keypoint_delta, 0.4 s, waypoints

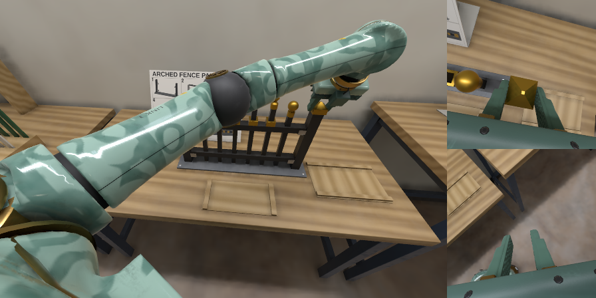R 548 156 -109, 29 86 41, 82 0 -58, 28. L 283 270 463, 5 87 49, 100 -1 -10, 39. Base. Head 35 44. Camera 550, 0 69 72, 100 0 0

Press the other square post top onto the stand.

R500500500 L501518498460499506535498499 B500500499
